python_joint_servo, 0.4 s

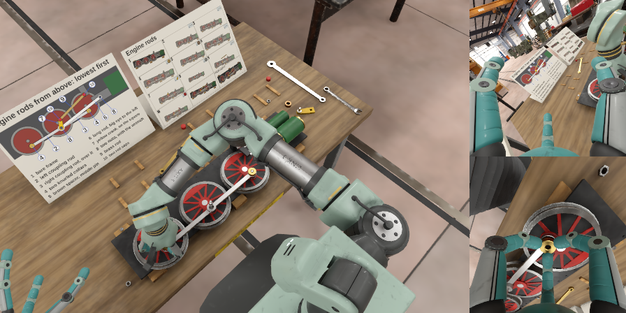R joints 99 0 -114 95 -105 78 -117, 427 71 64, 0 0 -100, 99 12 0, 21, tips 0 -19 132, 16 9 133, -15 9 132. L joints 19 32 35 123 -115 99 -144, 459 308 315, 68 -73 -7, -74 -68 -1, 142, tips 0 82 147, 71 -41 147, -71 -41 147. Torso joints 365. Base. Camera 38 170 1071, 39 -37 -84, -69 -73 0
right.servo_j([1.722, -0.008, -1.981, 1.659, -1.833, 1.364, -2.043])
right.gripper.move(0.021)
right.move_thumb(0.000, -0.019, 0.132)
right.move_index(0.016, 0.009, 0.133)
right.move_middle(-0.015, 0.009, 0.132)
left.servo_j([0.337, 0.560, 0.609, 2.149, -2.013, 1.730, -2.514])
left.gripper.move(0.142)
left.move_thumb(0.000, 0.082, 0.147)
left.move_index(0.071, -0.041, 0.147)
left.move_middle(-0.071, -0.041, 0.147)
torso.move(0.365)
base.move(0.000, 0.000, 0.000)

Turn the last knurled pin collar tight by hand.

right.servo_j([1.676, 0.010, -1.936, 1.661, -1.904, 1.419, -1.452])
right.gripper.move(0.006)
right.move_thumb(0.000, -0.015, 0.130)
right.move_index(0.009, 0.006, 0.128)
right.move_middle(-0.010, 0.006, 0.129)
left.servo_j([0.327, 0.555, 0.610, 2.147, -2.012, 1.727, -2.524])
torso.move(0.369)
